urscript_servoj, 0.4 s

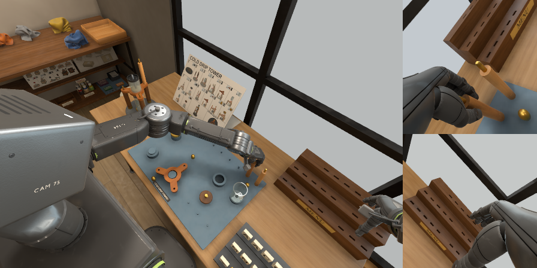R joints 128 80 -115 98 -93 67 -162, 519 -443 334, 0 0 -100, 100 0 0, 81, tips 13 -10 103, 18 89 104, 3 90 105, -11 90 102, -24 88 86. L joints 79 0 -95 64 58 -51 42, 596 -130 121, 0 1 -100, -84 54 0, 13, tips 13 -26 105, 20 -51 106, 5 -51 106, -8 -34 51, -17 -33 46. Torso joints 750. Base. Camera 141 -205 820, 48 39 -78, 66 -75 3
servoj([2.2425, 1.4007, -2.0066, 1.7066, -1.6268, 1.1644, -2.8255]) # right
rq_move(0) # right
set_thumb([0.013, -0.010, 0.103]) # right
set_index([0.018, 0.089, 0.104]) # right
set_middle([0.003, 0.090, 0.105]) # right
set_ring([-0.011, 0.090, 0.102]) # right
set_little([-0.024, 0.088, 0.086]) # right
servoj([1.3813, 0.0038, -1.6542, 1.1199, 1.0107, -0.8936, 0.7383]) # left
rq_move(215) # left
set_thumb([0.013, -0.026, 0.105]) # left
set_index([0.020, -0.051, 0.106]) # left
set_middle([0.005, -0.051, 0.106]) # left
set_ring([-0.008, -0.034, 0.051]) # left
set_little([-0.017, -0.033, 0.046]) # left
set_torso([0.750])
set_base([0.000, 0.000, 0.0000])

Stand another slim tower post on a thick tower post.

servoj([2.2432, 1.4001, -2.0063, 1.7081, -1.6276, 1.1652, -2.8235]) # right
servoj([1.4809, 0.1954, -1.5905, 1.3818, 1.0517, -1.0240, 0.7798]) # left
rq_move(255) # left
set_thumb([0.015, -0.042, 0.100]) # left
set_index([0.018, -0.043, 0.103]) # left
set_middle([0.005, -0.044, 0.103]) # left
set_ring([-0.008, -0.034, 0.050]) # left
set_little([-0.017, -0.033, 0.045]) # left
